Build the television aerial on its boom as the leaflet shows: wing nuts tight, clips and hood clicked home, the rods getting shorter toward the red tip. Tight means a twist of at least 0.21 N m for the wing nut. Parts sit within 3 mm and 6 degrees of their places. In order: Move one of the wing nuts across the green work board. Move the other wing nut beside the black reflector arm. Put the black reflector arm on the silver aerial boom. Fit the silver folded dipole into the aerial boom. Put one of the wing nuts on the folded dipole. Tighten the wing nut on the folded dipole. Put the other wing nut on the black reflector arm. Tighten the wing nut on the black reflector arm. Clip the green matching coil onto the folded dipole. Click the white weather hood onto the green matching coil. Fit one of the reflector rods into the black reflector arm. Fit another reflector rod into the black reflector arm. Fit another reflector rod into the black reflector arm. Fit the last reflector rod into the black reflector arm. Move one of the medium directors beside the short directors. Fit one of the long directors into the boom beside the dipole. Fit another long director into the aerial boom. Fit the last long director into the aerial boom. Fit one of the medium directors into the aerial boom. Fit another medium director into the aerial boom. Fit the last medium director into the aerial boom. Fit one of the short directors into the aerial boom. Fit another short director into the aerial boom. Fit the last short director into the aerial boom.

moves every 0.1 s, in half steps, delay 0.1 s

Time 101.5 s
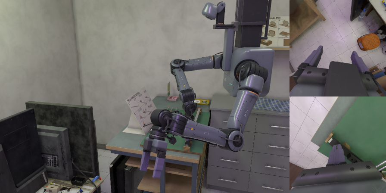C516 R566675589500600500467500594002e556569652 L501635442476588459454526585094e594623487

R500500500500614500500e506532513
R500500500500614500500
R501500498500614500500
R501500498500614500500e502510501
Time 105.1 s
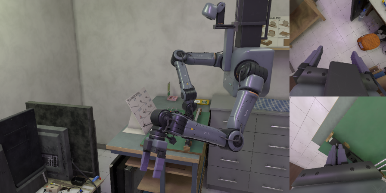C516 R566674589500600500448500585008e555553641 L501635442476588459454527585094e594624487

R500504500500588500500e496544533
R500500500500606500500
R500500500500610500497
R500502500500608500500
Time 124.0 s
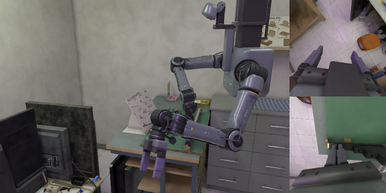C516 R566675589500600500519500598008e555564649 L501635442476588459454527585094e594623487

R500500500500610500500
R500500500500610500500e505530515
R500502500500608500500e503516503
R500502500500608500500
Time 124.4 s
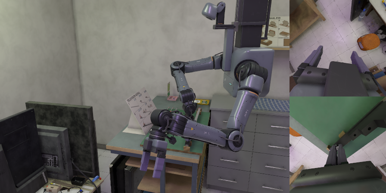C516 R566675589500600500586500551008e556571653 L501635442476588459454526585094e594623487

R500500500500608500500
R500500500500608500500e506528511
R500500500500608500500e503510503
R498500499500608500500e501502498
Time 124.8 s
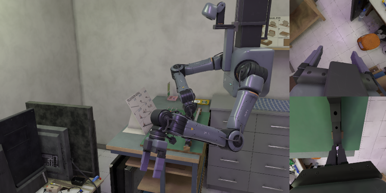C516 R566675589500600500596500471008e557577656 L501635442476588459454526585094e594624487

R498500499500608500500
R500498500500598500500
R500490500500540500500e500502504
R500482500500474500500e494476500
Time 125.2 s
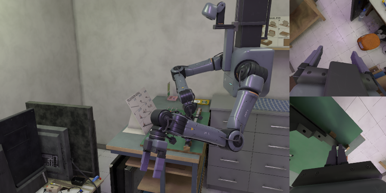C516 R566675589500600500546500411008e558580657 L501635442476588459454527585094e594623487

R500486500500426500500e493470497
R500496500500396500500e493470491
R501500498500384500500
R500498500500384500500
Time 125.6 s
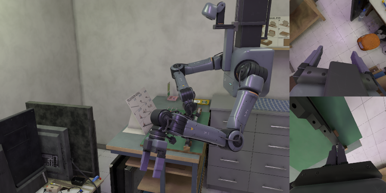C516 R566673589500600500587500451008e556573655 L501635442476588459454527585094e594624487

R500500500500384500500
R500500500501384498500
R500500500500384500500
R500500500500384500500
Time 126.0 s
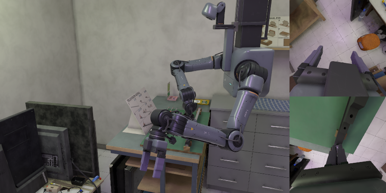C516 R566673589500600500596500527008e556568653 L501635442476588459454527585094e594624487

R500500500500384500500e497464480
R498500499500384500500
R500498500500384500500
R502498501500384500500e501462477
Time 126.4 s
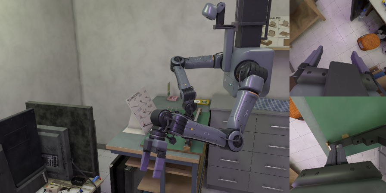C516 R565673589500600500529500596008e555559647 L501635442476588459454527585094e594624487

R500502500500384500500
R500504500500392500500
R500510500500434500500
R500516500500484500500e499518504
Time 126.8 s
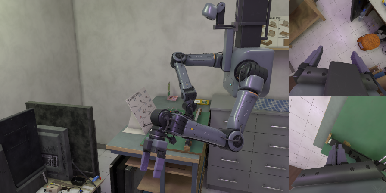C516 R566673589500600500455500589008e555554643 L501635442476588459454527585094e594624487

R500512500498542499500e497542525
R500504500500588500500
R500502500500606500500
R500502500500610500500
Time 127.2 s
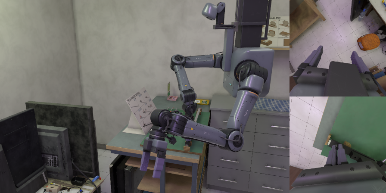C516 R566675589500600500478500597008e555560646 L501635442476588459454526585094e594624487

R500502500500608500500
R500500500500608500500e503532519
R500500500500608500500
R500500500500608500500e504524512
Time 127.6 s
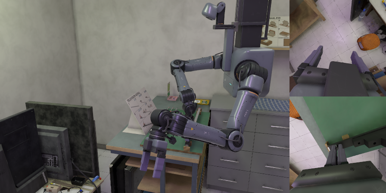C516 R566676589500600500557500582008e556568652 L501635442476588459454526585094e594624487

R501500498500608500500e503518508
R501500498500610500500
R500502500500608500500e506528513
R498502499500608500500
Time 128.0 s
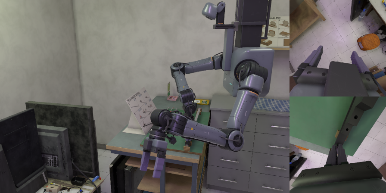C516 R566675589500600500599500513009e557574654 L501635442476588459454526585094e594623487

R500500500500608500500e502510505
R500500500500602500500e500500500
R500500500500562500500
R500500500500522500500
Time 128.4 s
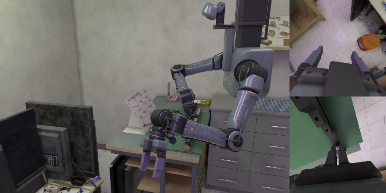C516 R566676589500600500578500437012e557577656 L501635442476588459454527585094e594624487

R500500500500506500500
hold
R500500500500502500510
R500500500500502500505
hold
